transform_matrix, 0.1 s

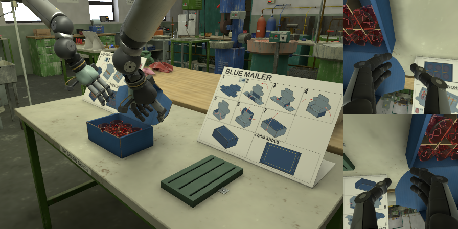R 517 -167 916, 50 17 -85, -17 98 9, 43, tips 0 -31 145, 23 29 147, 0 30 147, -23 30 146. L 509 133 919, 49 -14 -86, 11 99 -10, 41, tips 0 31 145, 23 -28 147, 0 -29 147, -23 -29 147. Base. Camera -26 -822 1220, 65 68 -33, 72 -69 -1
right matrix: -0.850 -0.165 0.501 0.517 -0.094 0.982 0.165 -0.167 -0.519 0.093 -0.850 0.916; gripper: 0.043; thumb: 0.000 -0.031 0.145; index: 0.023 0.029 0.147; middle: 0.000 0.030 0.147; ring: -0.023 0.030 0.146
left matrix: -0.863 0.111 0.492 0.509 0.046 0.989 -0.141 0.133 -0.503 -0.099 -0.859 0.919; gripper: 0.041; thumb: 0.000 0.031 0.145; index: 0.023 -0.028 0.147; middle: 0.000 -0.029 0.147; ring: -0.023 -0.029 0.147
base: 0.000 0.000 0.000

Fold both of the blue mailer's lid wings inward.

right matrix: -0.754 -0.273 0.598 0.527 -0.107 0.949 0.298 -0.176 -0.648 0.161 -0.744 0.926; gripper: 0.040; thumb: 0.000 -0.030 0.145; index: 0.023 0.028 0.147; middle: 0.000 0.029 0.147; ring: -0.023 0.029 0.146
left matrix: -0.767 0.213 0.606 0.518 0.059 0.963 -0.263 0.146 -0.640 -0.166 -0.751 0.928; index: 0.023 -0.029 0.147; middle: 0.000 -0.028 0.147
